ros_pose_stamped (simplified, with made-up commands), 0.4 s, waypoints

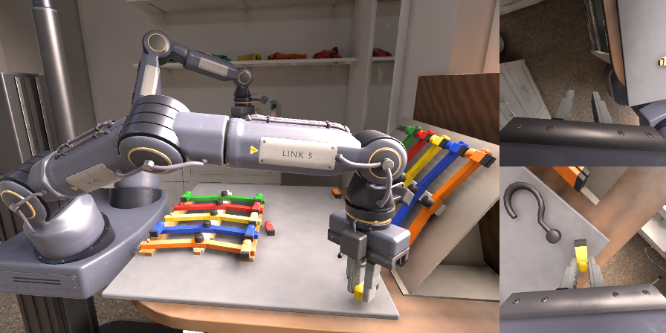R 671 -279 862, 0 0 -100, 70 -72 0, 17. L 380 430 984, 0 0 -100, -34 -94 0, 30. Base. Camera 544 -708 1190, -12 95 -27, 99 12 -2
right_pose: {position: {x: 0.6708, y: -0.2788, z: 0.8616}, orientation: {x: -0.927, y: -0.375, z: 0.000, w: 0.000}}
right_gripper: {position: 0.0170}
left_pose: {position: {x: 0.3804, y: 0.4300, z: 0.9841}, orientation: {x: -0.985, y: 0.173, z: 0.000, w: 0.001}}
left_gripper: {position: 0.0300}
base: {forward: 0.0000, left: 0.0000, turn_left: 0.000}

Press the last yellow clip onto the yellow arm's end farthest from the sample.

right_pose: {position: {x: 0.5861, y: -0.2283, z: 0.8884}, orientation: {x: -0.989, y: -0.150, z: 0.001, w: 0.000}}
right_gripper: {position: 0.0000}
left_pose: {position: {x: 0.3803, y: 0.4299, z: 0.9840}, orientation: {x: -0.985, y: 0.173, z: 0.000, w: 0.001}}
base: {forward: 0.0001, left: 0.0000, turn_left: 0.000}
